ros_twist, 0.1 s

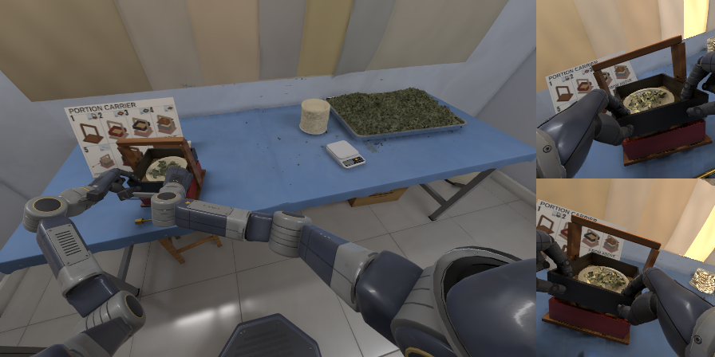R 613 217 878, 47 30 -83, 88 -25 41, 2, tips 14 35 124, 21 52 126, 6 52 125, -10 43 56, -22 41 51. L 633 343 879, 37 -42 -83, -91 3 -42, 2, tips 15 -36 124, 23 -54 125, 6 -53 125, -10 -43 56, -22 -41 51. Base. Head -12 47. Camera 112 -14 1382, 67 -14 -73, -21 -98 0

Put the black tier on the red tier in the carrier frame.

right_twist: {linear: {x: -0.001, y: 0.001, z: -0.022}, angular: {x: -0.08, y: 0.09, z: 0.09}}
right_gripper: {position: 0.000}
right_thumb: {thumb_x: 0.000, thumb_y: 0.000, thumb_z: 0.000}
right_index: {index_x: 0.000, index_y: 0.000, index_z: 0.000}
right_middle: {middle_x: 0.000, middle_y: 0.000, middle_z: 0.000}
right_ring: {ring_x: 0.000, ring_y: 0.000, ring_z: 0.000}
right_little: {little_x: 0.000, little_y: 0.000, little_z: 0.000}
left_twist: {linear: {x: 0.000, y: 0.000, z: -0.021}, angular: {x: -0.09, y: 0.05, z: 0.07}}
left_gripper: {position: 0.000}
left_thumb: {thumb_x: 0.000, thumb_y: 0.000, thumb_z: 0.000}
left_index: {index_x: 0.000, index_y: 0.000, index_z: 0.000}
left_middle: {middle_x: 0.000, middle_y: 0.000, middle_z: 0.000}
left_ring: {ring_x: 0.000, ring_y: 0.000, ring_z: 0.000}
left_little: {little_x: 0.000, little_y: 0.000, little_z: 0.000}
cmd_vel: {linear: {x: 0.000, y: 0.000}, angular: {z: 0.00}}
head: {pan: 0.00, tilt: 0.00}
